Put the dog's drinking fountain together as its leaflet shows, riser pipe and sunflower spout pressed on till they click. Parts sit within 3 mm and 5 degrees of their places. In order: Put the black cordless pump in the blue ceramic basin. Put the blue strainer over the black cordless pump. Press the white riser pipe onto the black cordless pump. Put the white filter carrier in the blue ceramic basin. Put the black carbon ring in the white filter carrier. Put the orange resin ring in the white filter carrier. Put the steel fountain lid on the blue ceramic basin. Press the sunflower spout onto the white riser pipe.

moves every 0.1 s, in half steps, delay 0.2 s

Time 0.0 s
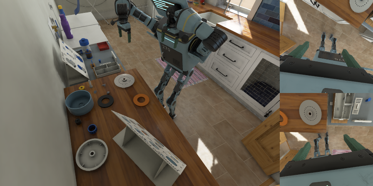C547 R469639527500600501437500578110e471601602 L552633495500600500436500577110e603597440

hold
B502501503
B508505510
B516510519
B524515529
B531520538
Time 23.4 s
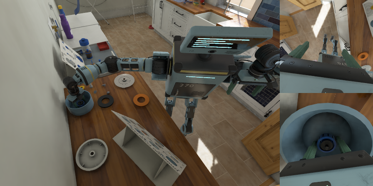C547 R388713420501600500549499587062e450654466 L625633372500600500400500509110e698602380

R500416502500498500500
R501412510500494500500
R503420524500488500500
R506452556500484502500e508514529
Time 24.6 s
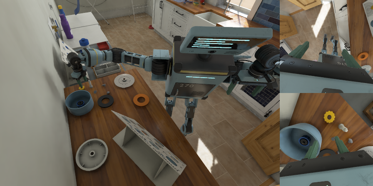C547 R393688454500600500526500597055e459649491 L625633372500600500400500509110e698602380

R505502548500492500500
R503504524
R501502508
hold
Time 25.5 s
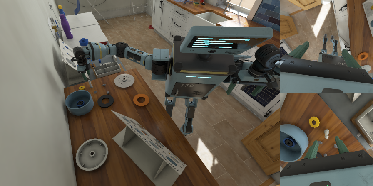C547 R395689471500600500516500599055e465646500 L625633372500600500400500509110e698602380

R500546502
R500546502e502522502
R502546500e502524502
R502542500e502518502
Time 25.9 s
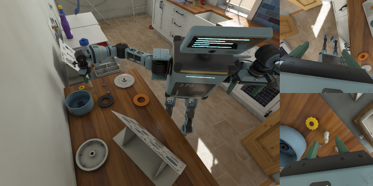C547 R395698471500600500516500599055e466649501 L625633372500600500400500509110e698602380

R500534500
R500520500
R500506500
hold
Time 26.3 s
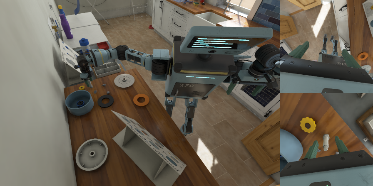C547 R395707471500600500516500599055e466653501 L625633372500600500400500509110e698602380

R500500500500500500460
R500500500500500500460
R500500500500500500460
R500500500500500500463
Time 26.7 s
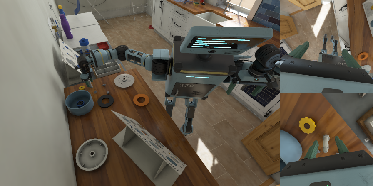C547 R395708471500600500516500599052e466653501 L625633372500600500400500509110e698602380

hold
hold
hold
hold
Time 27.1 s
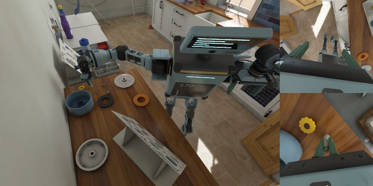C547 R395708471500600500516500599015e466653501 L625633372500600500400500509110e698602380

R500480500
R500456498
R499436490
R497424478e488478486
R494424454e478480471
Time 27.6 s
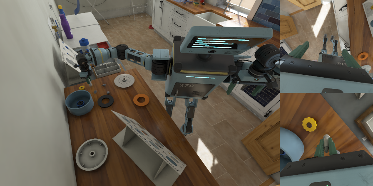C547 R395702471500600500516500599015e466651502 L625633372500600500400500509110e697602380

R490430433e472466460
R489436421e471458452
R490440419e472458447
R490450415e472466441
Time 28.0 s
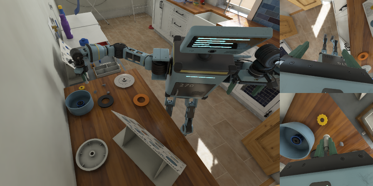C547 R393685459500600500516500599015e462645496 L625633372500600500400500509110e698602380

R487466409
R484486403
R486504401
R487520407
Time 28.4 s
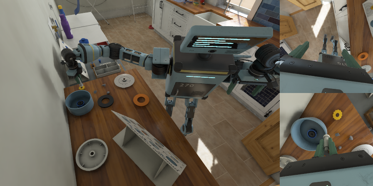C547 R391676440500600500516500599015e455638482 L625633372500600500400500509110e698602381

R489538423
R494558454
R498572486
R500562500
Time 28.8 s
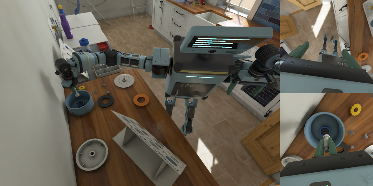C547 R388682421500600500516500599015e450640467 L625633372500600500400500509110e698602380

R500542502
R500522502
hold
hold
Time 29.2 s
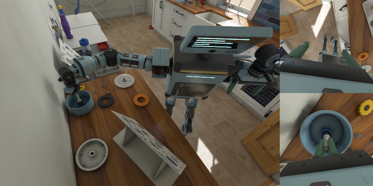C547 R388694421500600500516500599015e450641467 L625633372500600500400500509110e698602380

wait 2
R500502498
R499506496500500498500
R499510496
R500510498502500498500
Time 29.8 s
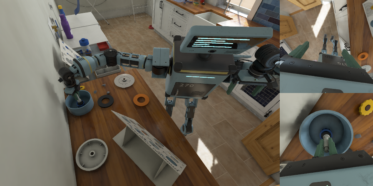C547 R388695420500600500516500599015e450641467 L625633372500600500400500509110e698602380

R500510500
R502512500500500500500
R500512500
R500510500
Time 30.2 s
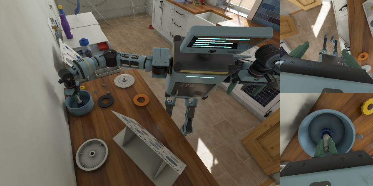C547 R388697420501600500516499599015e450641465 L625633372500600500400500509110e698602380

R500510498
R500512500
R500516500
R500520500
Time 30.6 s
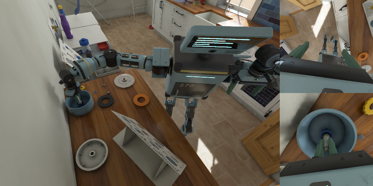C547 R388699420501600500516500599015e450641466 L625633372500600500400500509110e698602380

R500524498
R500528498
R496504499500500500500
R498504498
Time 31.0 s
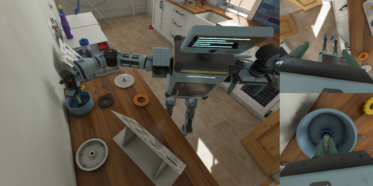C547 R388699420500600500517500599015e450641466 L626633372500600500400500509110e698602380

R498504500500500498500
hold
hold
hold
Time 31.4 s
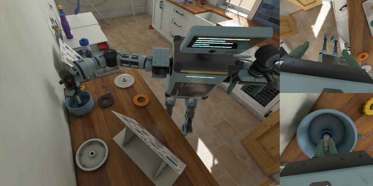C547 R388699420501600500516500599015e450641466 L625633372500600500400500509110e698602380

R498502500500500500500
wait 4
R500500500
hold
hold
hold
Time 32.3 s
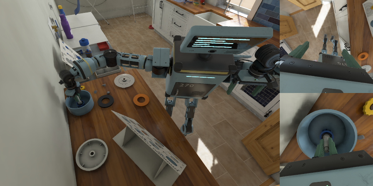C547 R388699420500600500516500599015e450641466 L625633372500600500400500509110e698602380

R500502500500500500518
R502500500
R502484500
R500464500
R500442500
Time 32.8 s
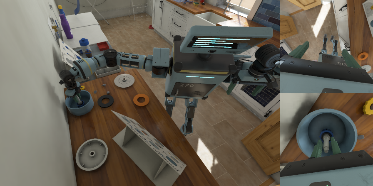C547 R388699420501600500516500599033e450641466 L625633372500600500400500509110e698602380

R498434500501498504500
R498450502502490512500
R498470502501482520527
R500482500501482522500
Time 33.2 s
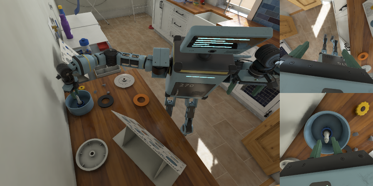C547 R388686420498600500515500599033e450640466 L625633372500600500400500509110e698602380

R502486500503484520500
R500490500502486516500
R500492500499490510500
hold
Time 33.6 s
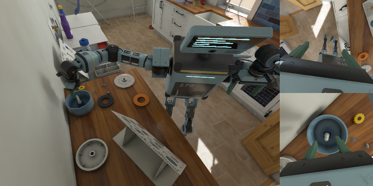C547 R388682420483598500501500600060e452637473 L625633372500600500400500509110e698602380

R500498502500500502500
R500500500
hold
hold
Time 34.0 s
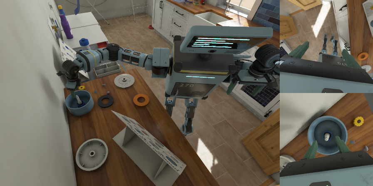C547 R388681420479598499498500600060e453636476 L625633372500600500400500509110e698602380

R508492483500492500500
R517484463500482500500e494510485
R524478444500474500500
R531472431500468500500
R532468427500466500500
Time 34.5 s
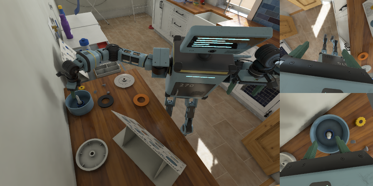C547 R390680416479598498492500600060e452636474 L625633372500600500400500509110e698602380

R534466427500466500500
R534466427500464500500
R534468425500464500500
R534470425500466500500
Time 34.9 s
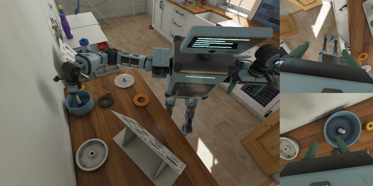C547 R397673400481598493467500594060e450639466 L625633372500600500400500509110e698602380

R534476427500466502500
R532486427500464502500
R532496427500466500500
R535514420500476500500
